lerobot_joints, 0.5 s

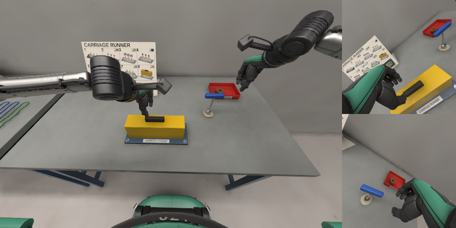R joints 105 70 -89 116 65 -75 58, 526 -267 1019, 0 1 -100, 99 -15 0, 30, tips 15 25 125, 20 70 126, 4 69 125, -13 70 121, -28 71 109. L joints 99 55 -89 136 55 -82 81, 427 95 978, 2 -3 -100, -100 6 -2, 34, tips 15 -22 124, 21 -72 125, 3 -72 125, -12 -72 122, -27 -74 109. Torso joints 240. Base. Camera 139 1 1288, 65 2 -76, 2 -100 0
{"right_j1.pos": 105.1, "right_j2.pos": 69.5, "right_j3.pos": -88.9, "right_j4.pos": 116.1, "right_j5.pos": 65.3, "right_j6.pos": -75.2, "right_j7.pos": 58.3, "right_grip.pos": 31, "right_thumb_x.pos": 15.0, "right_thumb_y.pos": 24.6, "right_thumb_z.pos": 124.6, "right_index_x.pos": 20.5, "right_index_y.pos": 69.8, "right_index_z.pos": 125.8, "right_middle_x.pos": 3.6, "right_middle_y.pos": 69.2, "right_middle_z.pos": 125.3, "right_ring_x.pos": -12.8, "right_ring_y.pos": 69.8, "right_ring_z.pos": 121.4, "right_little_x.pos": -27.8, "right_little_y.pos": 71.4, "right_little_z.pos": 109.0, "left_j1.pos": 98.8, "left_j2.pos": 54.8, "left_j3.pos": -88.9, "left_j4.pos": 135.9, "left_j5.pos": 54.7, "left_j6.pos": -81.7, "left_j7.pos": 80.6, "left_grip.pos": 36, "left_thumb_x.pos": 15.1, "left_thumb_y.pos": -22.5, "left_thumb_z.pos": 124.0, "left_index_x.pos": 20.8, "left_index_y.pos": -71.5, "left_index_z.pos": 125.5, "left_middle_x.pos": 3.4, "left_middle_y.pos": -71.9, "left_middle_z.pos": 125.0, "left_ring_x.pos": -12.2, "left_ring_y.pos": -71.7, "left_ring_z.pos": 121.9, "left_little_x.pos": -27.5, "left_little_y.pos": -73.7, "left_little_z.pos": 109.1, "t1.pos": 240.3, "forward.pos": 0.0, "left.pos": 0.0, "turn_left.pos": 0.0}

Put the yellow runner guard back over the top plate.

{"right_j1.pos": 105.0, "right_j2.pos": 69.5, "right_j3.pos": -89.0, "right_j4.pos": 115.9, "right_j5.pos": 65.4, "right_j6.pos": -75.1, "right_j7.pos": 58.2, "right_grip.pos": 32, "right_thumb_x.pos": 14.9, "right_thumb_y.pos": 24.7, "right_thumb_z.pos": 124.6, "right_index_x.pos": 20.5, "right_index_y.pos": 69.8, "right_index_z.pos": 125.8, "right_middle_x.pos": 3.6, "right_middle_y.pos": 69.3, "right_middle_z.pos": 125.3, "right_ring_x.pos": -12.8, "right_ring_y.pos": 69.7, "right_ring_z.pos": 121.3, "right_little_x.pos": -27.8, "right_little_y.pos": 71.5, "right_little_z.pos": 109.0, "left_j1.pos": 101.0, "left_j2.pos": 74.8, "left_j3.pos": -82.6, "left_j4.pos": 139.9, "left_j5.pos": 65.6, "left_j6.pos": -77.1, "left_j7.pos": 64.6, "left_grip.pos": 36, "left_thumb_x.pos": 15.0, "left_thumb_y.pos": -22.6, "left_thumb_z.pos": 124.0, "left_index_x.pos": 20.8, "left_index_y.pos": -71.6, "left_index_z.pos": 125.5, "left_middle_x.pos": 3.4, "left_middle_y.pos": -71.9, "left_middle_z.pos": 125.0, "left_ring_x.pos": -12.2, "left_ring_y.pos": -71.5, "left_ring_z.pos": 122.0, "left_little_x.pos": -27.3, "left_little_y.pos": -73.5, "left_little_z.pos": 109.2, "t1.pos": 240.1, "forward.pos": 0.0, "left.pos": 0.0, "turn_left.pos": 0.0}
